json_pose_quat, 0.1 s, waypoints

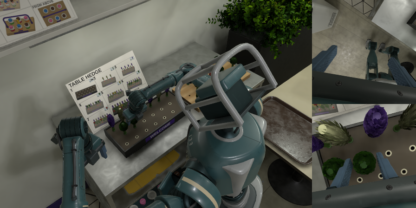R 507 -87 959, 32 -11 -94, -30 -95 0, 52. L 361 297 1184, 1 0 -100, 0 -100 0, 110. Base. Camera -81 519 1897, 41 -57 -71, -84 -53 -6
{"right": {"position": [0.507, -0.087, 0.959], "rotation": [0.028, 0.973, -0.151, 0.171], "gripper": 0.052}, "left": {"position": [0.361, 0.297, 1.184], "rotation": [0.000, -1.000, 0.001, -0.005], "gripper": 0.110}, "base": [0.000, 0.000, 0.000]}

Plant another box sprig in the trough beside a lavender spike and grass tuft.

{"right": {"position": [0.504, -0.094, 0.984], "rotation": [0.030, 0.972, -0.156, 0.172]}, "left": {"position": [0.361, 0.297, 1.183], "rotation": [0.000, -1.000, 0.000, 0.000]}}
